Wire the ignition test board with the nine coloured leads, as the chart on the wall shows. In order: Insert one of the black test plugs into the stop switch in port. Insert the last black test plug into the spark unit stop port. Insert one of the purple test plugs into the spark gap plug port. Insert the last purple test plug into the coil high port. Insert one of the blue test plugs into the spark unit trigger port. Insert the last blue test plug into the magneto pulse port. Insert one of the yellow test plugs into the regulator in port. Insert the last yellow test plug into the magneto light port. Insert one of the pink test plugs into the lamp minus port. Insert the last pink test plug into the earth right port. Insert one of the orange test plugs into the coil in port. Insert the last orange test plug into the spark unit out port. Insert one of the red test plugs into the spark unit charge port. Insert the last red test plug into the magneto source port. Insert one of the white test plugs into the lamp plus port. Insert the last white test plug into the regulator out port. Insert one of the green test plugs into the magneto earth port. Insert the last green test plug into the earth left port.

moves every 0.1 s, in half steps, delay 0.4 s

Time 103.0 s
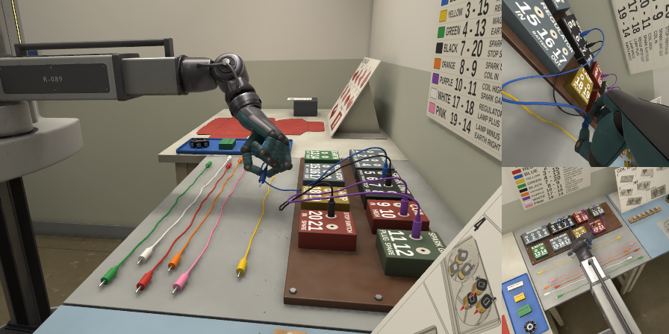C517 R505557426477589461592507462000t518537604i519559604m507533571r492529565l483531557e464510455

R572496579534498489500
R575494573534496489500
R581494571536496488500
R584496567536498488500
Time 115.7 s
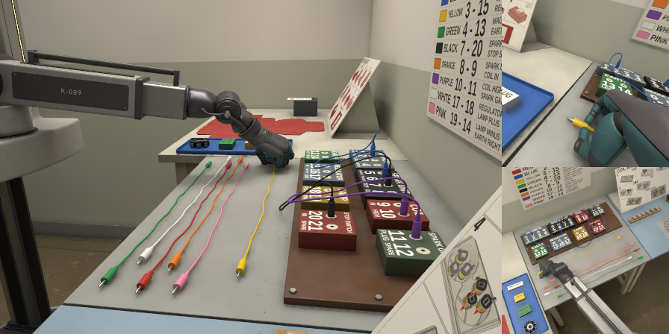C517 R515576505506592538599499485000t518536604i519557603m507534581r492530574l484531564e459529484

Ri501496498m500500497r500500497
hold
hold
hold
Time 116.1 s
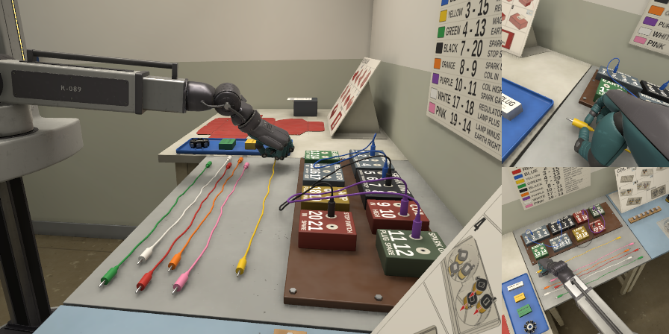C517 R515571505506592538599499485000t518537604i519558604m507532576r492528569l484530559e459524484

R508494490492500502500
R513490481481498502500
R520486476472498502500t500502498m500500499r500501498
R522482470468498502500
R523480468463496501500t501503497i501495497m500500498r500500497
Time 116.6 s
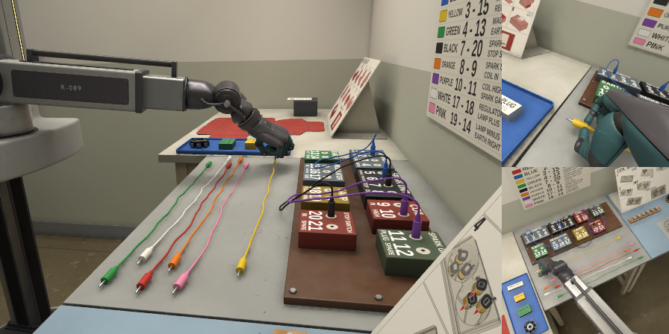C517 R515570505506592538599499485000t518537604i519558604m507533574r492528568l483531559e459523484

R524480465461496502500t500504497i501494497m500500498r500500497l500500499
R526478466461496502500t500505497i501493496m500500498
R524478467461498502500t500506496m500500498r499500497
R524480465461498502500t500507496i501492495
